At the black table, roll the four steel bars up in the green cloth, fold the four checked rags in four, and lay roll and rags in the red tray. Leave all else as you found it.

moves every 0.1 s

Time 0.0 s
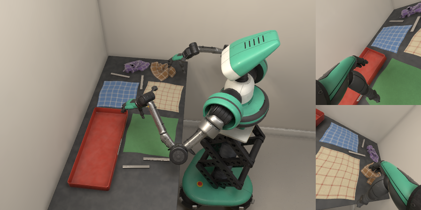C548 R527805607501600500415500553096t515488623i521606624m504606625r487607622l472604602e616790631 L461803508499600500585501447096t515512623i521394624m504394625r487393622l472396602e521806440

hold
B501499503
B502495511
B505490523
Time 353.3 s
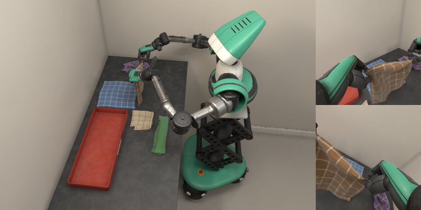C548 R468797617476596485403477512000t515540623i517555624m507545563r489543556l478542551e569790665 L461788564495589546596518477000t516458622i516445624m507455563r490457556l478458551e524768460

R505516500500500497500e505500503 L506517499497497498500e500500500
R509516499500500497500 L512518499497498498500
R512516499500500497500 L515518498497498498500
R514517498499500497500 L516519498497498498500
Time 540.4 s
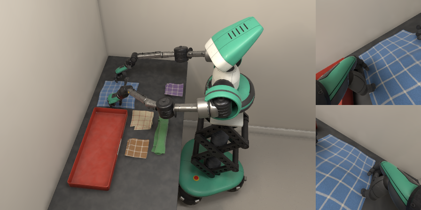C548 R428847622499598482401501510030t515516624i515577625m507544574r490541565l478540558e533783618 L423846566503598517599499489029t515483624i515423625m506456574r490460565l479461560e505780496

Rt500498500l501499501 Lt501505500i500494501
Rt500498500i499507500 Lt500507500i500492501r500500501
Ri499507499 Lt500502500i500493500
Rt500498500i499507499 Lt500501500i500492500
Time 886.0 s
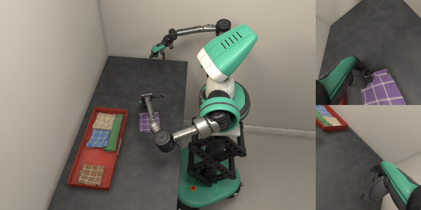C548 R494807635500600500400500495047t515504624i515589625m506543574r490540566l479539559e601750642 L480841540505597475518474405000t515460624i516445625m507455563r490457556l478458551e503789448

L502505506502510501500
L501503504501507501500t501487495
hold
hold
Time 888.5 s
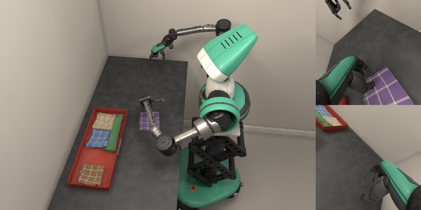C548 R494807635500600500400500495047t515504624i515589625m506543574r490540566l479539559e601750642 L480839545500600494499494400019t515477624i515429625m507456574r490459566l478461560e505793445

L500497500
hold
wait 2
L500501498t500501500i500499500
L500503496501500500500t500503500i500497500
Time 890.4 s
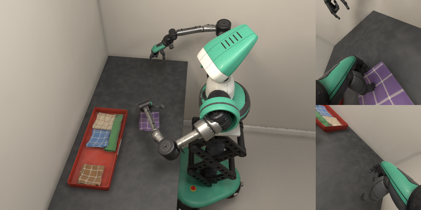C548 R494807635500600500400500495047t515504624i515589625m506543574r490540566l479539559e601750642 L480845542500600500496500400026t515481624i515426625m507456574r490459566l478461560e508796441

Lt501493499i501507499m500501499r500500499l500500498
Lt501499500i500501500m499500501r500500501l501500500
Lt501493499i500505499m499500500r500500499l501500500
Lt500499500i499500500m500500501r500500501l500500501
Lt500497500i500503500
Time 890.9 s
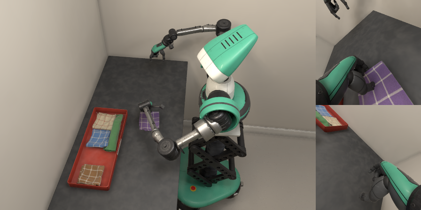C548 R494807635500600500400500495047t515504624i515589625m506543574r490540566l479539559e601750642 L480845542500600499496499400019t515478624i515431625m506456574r490459565l479461559e508796441

L500502500t501488498i501511498m500500498r500500498l500500498
Lt502479495i503520494m500500497
Lt502477494i503520493m500500497r500500497l501500497
Lt501487497i501510497m500500497r500500497l501499497
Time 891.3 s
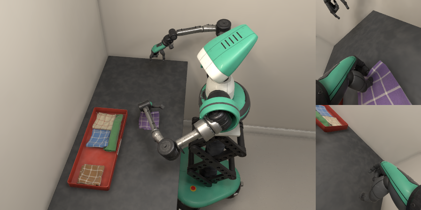C548 R494807635500600500400500495047t515504624i515589625m506543574r490540566l479539559e601750642 L480846542500600500496500400000t516464621i517445621m506457572r490459564l479461557e508796441

Lt500498501i499501501m500500497
Lt500501501i499500501m500500497r500500497l500500498
Lt500502501i500499501m500500497r500500497l500500498
Li500499501m500500499r500500499
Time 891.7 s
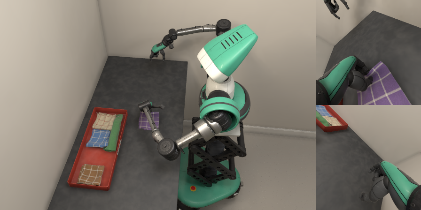C548 R494807635500600500400500495047t515504624i515589625m506543574r490540566l479539559e601750642 L480846542500600500496500400000t516462622i517445623m506456567r491460559l479460554e508796441

Lt500505502i499495502m500500502r500500502l500500502
Lt500507503i499493502m500500502r500502503l500500503
Lt500508503i499493502m500502504r499500505l500501503
Lt499505502i499498501m500500505l500501504
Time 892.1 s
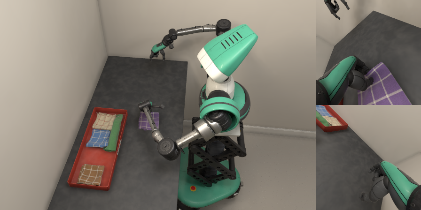C548 R494807635500600500400500495047t515504624i515589625m506543574r490540566l479539559e601750642 L480845542500600500496500400002t516465623i516438625m506457570r490461563l479460556e508796441

Lt499505501r500499503
Lt499505502m500499502
Lt499506502m500500501r500500501
hold
Lt499507501
hold
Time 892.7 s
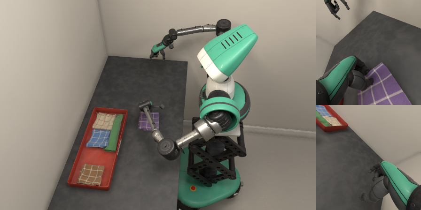C548 R494807635500600500400500495047t515504624i515589625m506543574r490540566l479539559e601750642 L480845542500600500496500400004t515467624i515438626m507457574r490460566l478461559e508796441

Lt500507501i500499500
L500501499501500500500t500507501
L500500499t500508501i500498499
L500498499502500499500i500499500
L500497498502500499500t500507501i499497500
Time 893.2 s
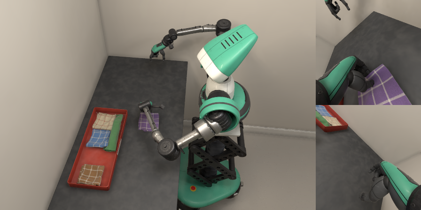C548 R494807635500600500400500495047t515504624i515589625m506543574r490540566l479539559e601750642 L480845542500600501496501400011t515473625i515437625m507457574r490460566l478461559e509796440

L500496498503500500500
L500497498503500500500i500497500
L500498498503500500500t500499499i500497500
L500499497502500500500t500497499
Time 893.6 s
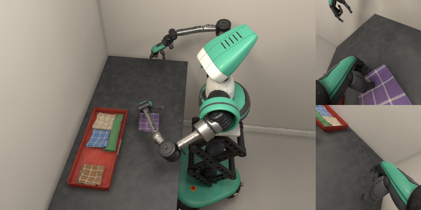C548 R494807635500600500400500495047t515504624i515589625m506543574r490540566l479539559e601750642 L480844541500600505496505400016t515477625i515434625m507457574r490460566l478461559e510797438

L500499497502500500500t501500499i500496500
L500500497503500500500t500501500i500497500
L500502498t500503500i500497500
L500504498t500502500i500498500
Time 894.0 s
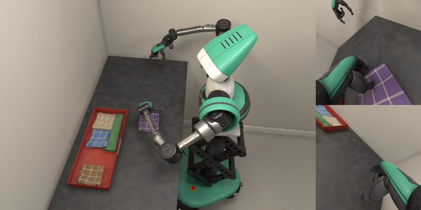C548 R494807635500600500400500495047t515504624i515589625m506543574r490540566l479539559e601750642 L480844540500600508496508400018t515477624i515430625m507457574r490460566l478461559e511798436

L500505499
L500506500
L500506500
hold
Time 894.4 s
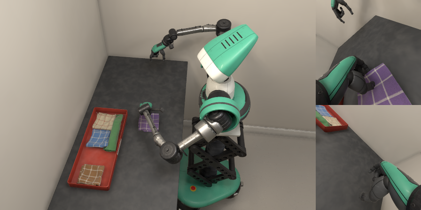C548 R494807635500600500400500495047t515504624i515589625m506543574r490540566l479539559e601750642 L480845540500600508496508400019t515477624i515429625m507457574r490460566l478461559e511798436

hold
L500505500501500499500t500500501i500501500
Lt500496500i500505499
Lt500499500i500502500
L500506500502500500500t500495499i500505499
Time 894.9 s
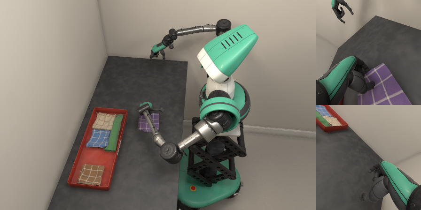C548 R494807635500600500400500495047t515504624i515589625m506543574r490540566l479539559e601750642 L480845540500600508496508400017t515476624i515432625m507457574r490460566l478461559e511798436

Lt501486497i501512497m500500498r500500498l500499498
Lt500497500i500503500m499500500r500499500l501500500
L501505501t500500501r500500501
L501504501501500499500t501495499i501505499m500499500r500500499
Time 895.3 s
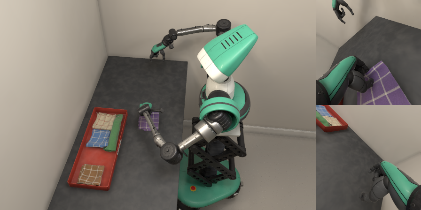C548 R494807635500600500400500495047t515504624i515589625m506543574r490540566l479539559e601750642 L480845540500599510496510401007t515469623i516436625m506457574r490460566l479461559e512798436

Lt502482494i503520492m500500497r500500497l500500498
L501504500502500500500t504472488i505529486
Lt503477490i504522489m500500497r500500497l501500497
Lt503481492i504520491m500500497r500500497
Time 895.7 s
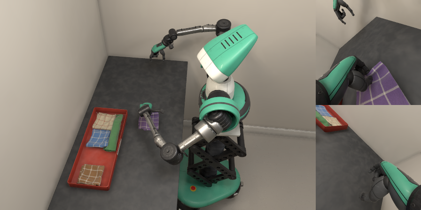C548 R494807635500600500400500495047t515504624i515589625m506543574r490540566l479539559e601750642 L480846541500599512497512401000t516460621i517445622m506457571r490460563l479461557e512799435

Lt502482493i503518492m500500497l501499498
L500502500t502484494i503517493m500500497r500500497l500500498
Lt502488496i502514495m500500497l500500498
Lt501493498i501510497m500500497r500499497l500500498
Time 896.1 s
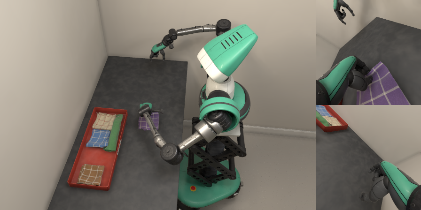C548 R494807635500600500400500495047t515504624i515589625m506543574r490540566l479539559e601750642 L480846541500599512497512401000t516460621i517445623m506456567r490460559l479461554e512799435

Lt500496500i500506499m500500497l500499498
Lt500498500i500504499
L500502499t500500501i500502500m500500501r500500501l500500501
L500501499499500500500t500504501i499497500m500500502r500502503
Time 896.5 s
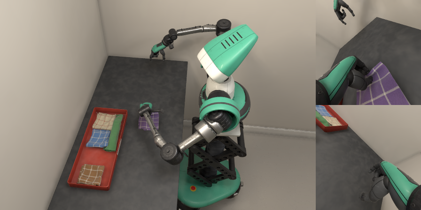C548 R494807635500600500400500495047t515504624i515589625m506543574r490540566l479539559e601750642 L480845541500599512496512401000t515461622i516445624m506456564r490459558l479460553e512799435

L500500499497500500500t500508502i499493501m500500506r500501506l500501505
L500498500497500500500e495493503
L500496500497500500500t499510502i499494501e495493503
L500496499497500500500t500509502m500500502r500500502l500500502
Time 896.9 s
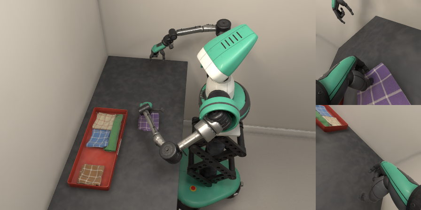C548 R494807635500600500400500495047t515504624i515589625m506543574r490540566l479539559e601750642 L480845541500600509496509400004t515466624i516438625m506456570r490460563l478461557e511797436

L500497499497500500500t500508501i500496500m500500502r500500502
L500498499497500500500t500501500i500498500m500500502l500500502
L500499499497500500500t500501499i500496500m500500502
L500499499497500500500t500500499i499498500m500500502
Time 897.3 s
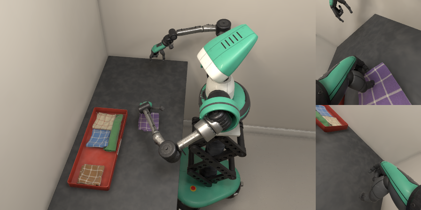C548 R494807635500600500400500495047t515504624i515589625m506543574r490540566l479539559e601750642 L480844540500600504497504400013t515473625i515434625m506456573r490460565l478461559e510796437

L500501499498500500500t500502500i500497500r500500501
L500503499498500500500
L501505499i500499500
L500505499
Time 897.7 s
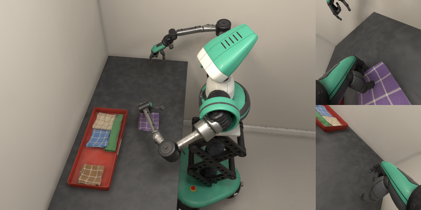C548 R494807635500600500400500495047t515504624i515589625m506543574r490540566l479539559e601750642 L480845540500600502497502400016t515475625i515432625m506456574r490460566l478461560e509796438

hold
L500503500
L500503500
hold
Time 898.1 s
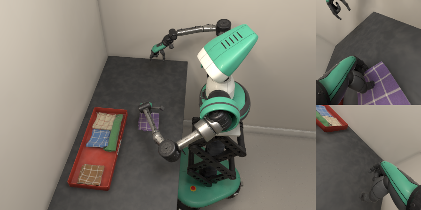C548 R494807635500600500400500495047t515504624i515589625m506543574r490540566l479539559e601750642 L480845540500600501497501400016t515475624i515432625m506456574r490460566l478461560e509796438

hold
L500503498t501497500i500502500l501500500
L500503497t501493499i501506499m500500499r500499498l501500499
L500503497t501498500i500501500m500500501r500499500l501500500
L500503497t500494499i500505499m500500499r500500499l500500499
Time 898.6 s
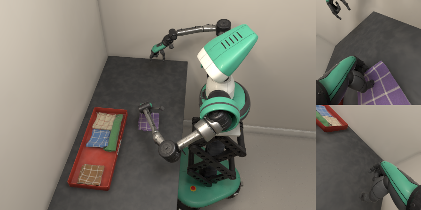C548 R494807635500600500400500495047t515504624i515589625m506543574r490540566l479539559e601750642 L480845539500600501497501400011t515472624i516435625m506456573r490460565l479461559e510796437

L500503497t501489497i501509497m500500497r500500497l500500498
L500503497t502483495i502516495
L500502498499500500500t502484495i502514495m500500497r500500497l501500497
L500501497t502486496i502513496m500500497r500500497
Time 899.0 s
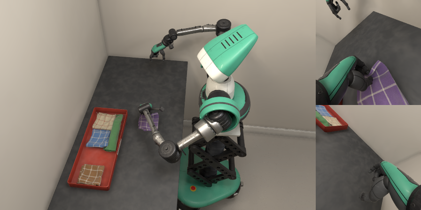C548 R494807635500600500400500495047t515504624i515589625m506543574r490540566l479539559e601750642 L480846538500600501497501400000t515461621i517443622m507456570r491460562l479461557e510796437

L500501497i502511496m500500497l501499498
L500501496t502489496i502511496m500500497r499500497l500500498
Lt502491497i501510497m500500497l500500498
L500501497t502494498i501508498m500500497r500499497l500500498
